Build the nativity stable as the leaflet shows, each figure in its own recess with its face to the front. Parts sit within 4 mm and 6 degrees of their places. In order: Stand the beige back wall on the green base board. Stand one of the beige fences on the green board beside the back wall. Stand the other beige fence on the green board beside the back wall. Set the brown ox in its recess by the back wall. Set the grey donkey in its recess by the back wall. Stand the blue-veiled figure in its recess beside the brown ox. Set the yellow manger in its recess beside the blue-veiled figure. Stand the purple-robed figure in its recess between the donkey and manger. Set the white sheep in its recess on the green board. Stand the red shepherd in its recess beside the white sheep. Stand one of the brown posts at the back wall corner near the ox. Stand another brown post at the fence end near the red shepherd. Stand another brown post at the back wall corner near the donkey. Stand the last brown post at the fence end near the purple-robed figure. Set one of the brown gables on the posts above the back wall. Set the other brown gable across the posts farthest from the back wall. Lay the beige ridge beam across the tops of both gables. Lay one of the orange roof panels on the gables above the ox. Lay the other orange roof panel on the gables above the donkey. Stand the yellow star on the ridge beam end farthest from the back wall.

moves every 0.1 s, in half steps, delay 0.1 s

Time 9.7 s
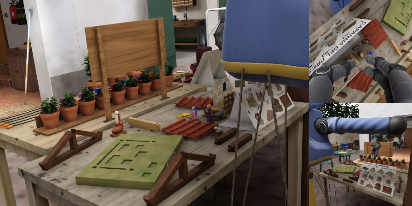C515 R577553657477596487403476495020t500478676i515521678m485521678e701477644

R488502501500506498500e492490506
R490502501500504498500e492490506
R490502505502506496500e489492509
R491506511502510496500e489492509
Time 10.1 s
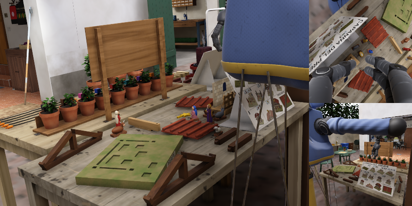C515 R575554658478597488403478499020t500478676i515521678m485521678e698477647

R489508515500512496500e489494509
R487510515500512496500e483500511
R487510515500512496500e483500511
R487510515502512496500e483496511
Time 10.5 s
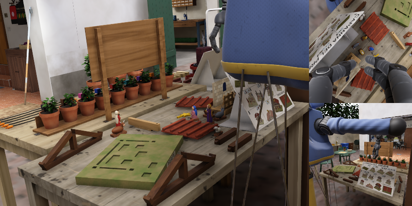C515 R572556661480598490402481507020t500478676i515521678m485521678e693477650

R487508515502512496500e485490511
R489506513502512496500e483492511
R490512527502518494500e477498513
R496528556501532490500e469496518
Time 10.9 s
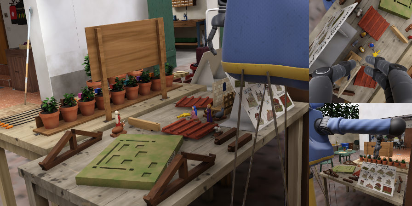C515 R570558665482598491402484515020t500478676i515521678m485521678e690476652

R501544582503542486500e463498520
R516550597505544486500e469506516
R530556596505542488500e481510509
R540564588507540490500
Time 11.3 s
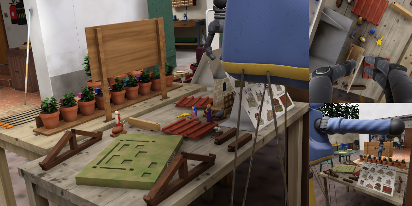C515 R570567681490599496409492540020t500478676i515521678m485521678e682476656

R541566576507536492500
R536566560507528492500
R529562544508522494500
R518552525506514498500
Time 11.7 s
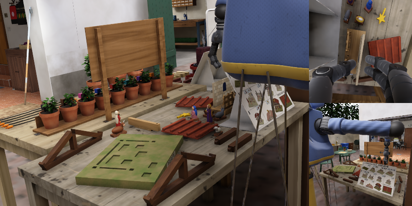C515 R579583699497600501422497563020t500478676i515521678m485521678e679480657

R509538511504506500500
R504518502
hold
hold
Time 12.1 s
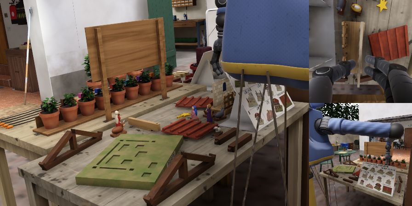C515 R581590702498600503425497566020t500478676i515521678m485521678e679482657

hold
R496514494
R494534492500500498500
R496546494
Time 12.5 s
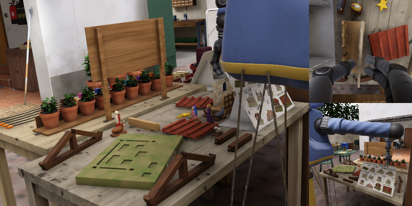C515 R581591702498600503425496566020t500478676i515521678m485521678e679482657

R498546496
R500538496
R500526496500500502500
R502512496
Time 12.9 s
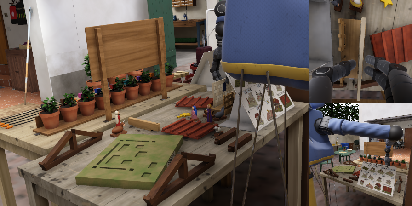C515 R580601701499600502425497566020t500478676i515521678m485521678e676486658

hold
hold
hold
hold
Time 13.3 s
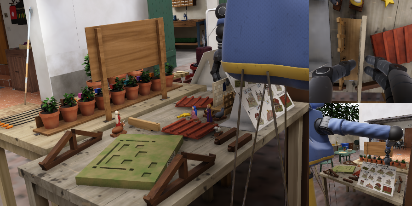C515 R580603701498600502425497566020t500478676i515521678m485521678e677486657

hold
R500496498
R500494500
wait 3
Rt500505500i500495500m500495500
hold
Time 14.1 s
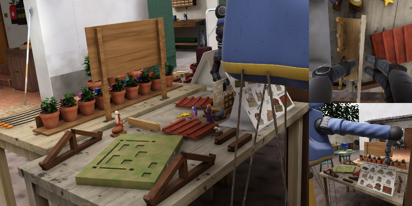C515 R580603701498600502425497566020t500478676i515521678m485521678e677486658

Rt500505500i500495500m500495500
Rt500505500i500495500m500495500
Rt500505500i500495500m500495500
Rt500505500i500495500m500495500
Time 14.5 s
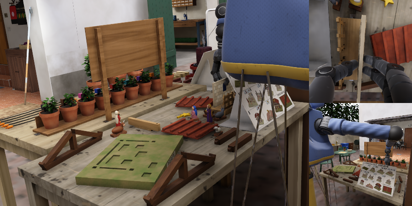C515 R580603701498600502425497566009t500484676i515515678m485515678e677486658

Rt500501500i500499500m500499500
Rt500507497i500495498m500495498
Rt500514493i500489495m500489495
Rt500519490i500485493m500485493
R500490496t500518491i500486494
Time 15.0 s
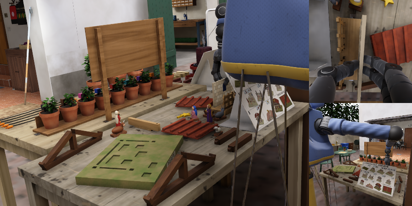C515 R580603701498600502425497566002t500487676i515512678m485512678e677486657

R500478496i500486494
R500466498
R500462498
R500468496
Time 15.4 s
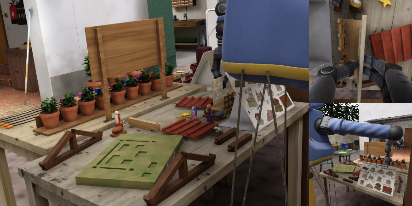C515 R580599702498600503425496566002t500487676i515512678m485512678e677485657

R498480496
hold
hold
hold
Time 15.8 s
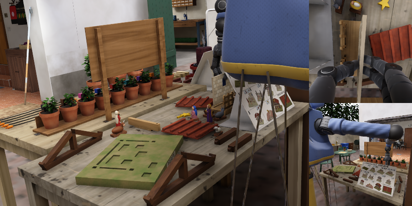C515 R580596701498600503425497566002t500487676i515512678m485512678e678484657

R485480481
R465462460500498500500
R442452436500496500500e475496512
R427452420
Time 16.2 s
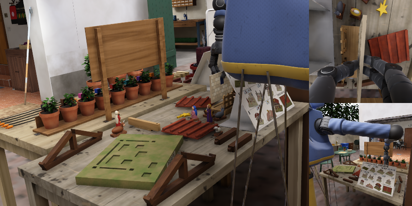C515 R575592697497600503425496566002t500487676i515512678m485512678e677484658

R421456417500496500500
R425460419498494498500e445500522
R422462415498494500500e439486524
R414464409498492500500e430476527
